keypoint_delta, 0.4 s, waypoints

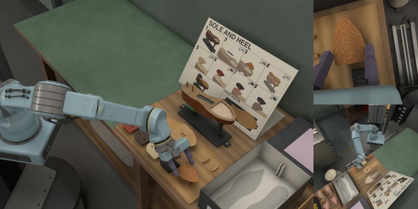R 72 1023 658, 43 73 -53, -78 0 -63, 57. Base. Camera 1073, 0 73 68, 100 0 0

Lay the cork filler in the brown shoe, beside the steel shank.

R533429549495501497502501504 B500500500
